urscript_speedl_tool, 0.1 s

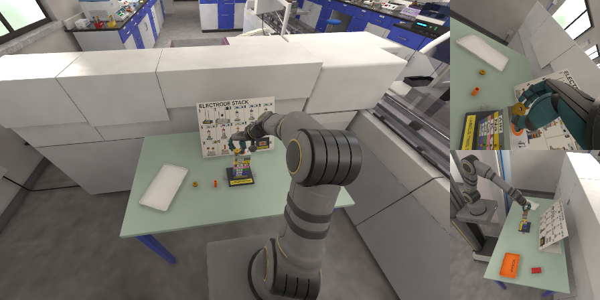R 52 554 499, 1 100 -1, -81 1 58, 26, tips 13 20 104, 21 59 106, 5 58 105. Base. Head -8 48. Camera 762, 0 74 67, 100 0 0

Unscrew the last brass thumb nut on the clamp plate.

speedl(in_tool([-0.002, -0.006, 0.000, 0.02, 0.02, 1.40]), a=5)
rq_move(172)
set_thumb([0.000, 0.000, 0.000])
set_index([0.000, 0.000, 0.000])
set_middle([0.000, 0.000, 0.000])
set_base([0.000, 0.000, 0.00])
set_head([0.00, 0.00])
